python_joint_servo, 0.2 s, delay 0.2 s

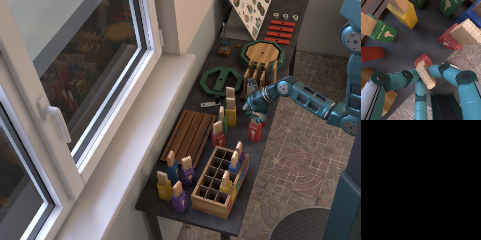R joints -25 -13 114 21 -54 138, 373 162 150, 25 4 -97, -52 -84 -17, 12, tips 0 -11 150, 19 11 152, -9 5 150. Torso joints 833. Base. Camera -703 859 1527, 64 -23 -73, -42 -90 -9
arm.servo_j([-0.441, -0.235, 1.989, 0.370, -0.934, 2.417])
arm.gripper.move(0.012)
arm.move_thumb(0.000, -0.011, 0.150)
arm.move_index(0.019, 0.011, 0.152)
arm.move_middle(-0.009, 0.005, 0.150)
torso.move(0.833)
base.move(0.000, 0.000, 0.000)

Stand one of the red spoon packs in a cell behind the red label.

arm.servo_j([-0.436, -0.196, 2.101, 0.384, -1.095, 2.418])
arm.gripper.move(0.000)
arm.move_thumb(0.000, -0.004, 0.146)
arm.move_index(0.002, 0.001, 0.143)
arm.move_middle(0.003, -0.002, 0.143)
